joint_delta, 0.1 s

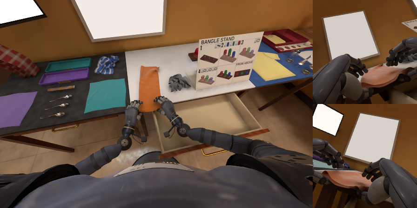R joints 17 40 -71 106 -91 -38 141, 460 -20 790, 62 61 -49, 57 9 82, 34, tips 15 25 123, 21 73 125, 4 75 125, -12 73 122, -28 76 110. L joints -4 34 -52 111 -92 -43 126, 445 70 793, 78 -38 -49, -56 -9 -82, 37, tips 15 -21 124, 21 -73 125, 4 -74 125, -12 -73 122, -27 -75 109. Torso joints 647. Base. Head -3 58. Camera 119 -4 1344, 53 -3 -85, -5 -100 0

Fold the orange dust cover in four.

R497503502511507501489497t500502500i500497500m500497500r500497500l500497500 L498502501505502500496493t500493499i500505499m500503499r500503500l500503500 B500500500
